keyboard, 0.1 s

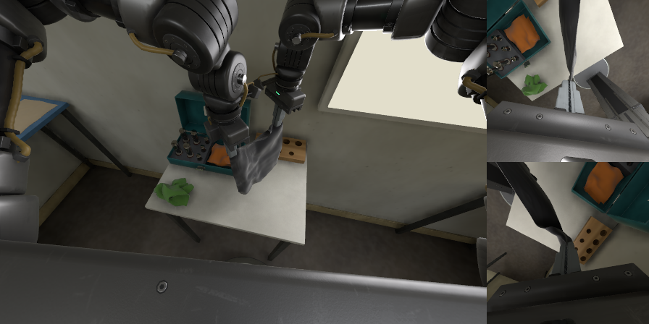R 107 390 433, -5 100 -2, -52 -1 86, 2. L -33 361 288, 4 100 2, 52 0 -86, 2. Base. Head 5 55. Camera 692, 0 82 57, 100 0 0

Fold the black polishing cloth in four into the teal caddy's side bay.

R> x2 L> x1
